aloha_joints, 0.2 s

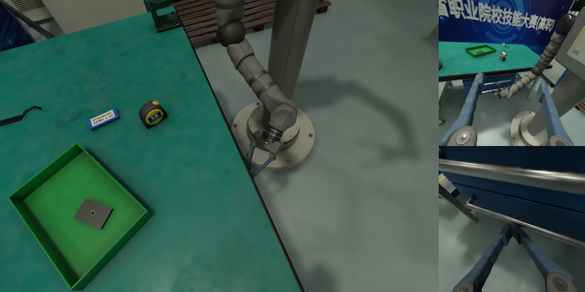R joints 6 5 -29 68 -24 -77 -63, 508 -267 555, 52 -56 -65, -74 -67 -1, 0. L joints 36 40 -18 105 -92 106 -87, 445 123 1096, -22 -93 -30, -97 23 0, 124. Camera 850 -355 1351, -52 0 -85, 13 99 -8
[0.635, 0.699, -0.316, 1.836, -1.609, 1.844, -1.525, 1.00, 0.101, 0.086, -0.505, 1.187, -0.425, -1.347, -1.094, 0.00]

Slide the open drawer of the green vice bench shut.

[0.636, 0.699, -0.317, 1.836, -1.610, 1.844, -1.524, 1.00, 0.103, 0.083, -0.502, 1.179, -0.431, -1.354, -1.089, 0.00]
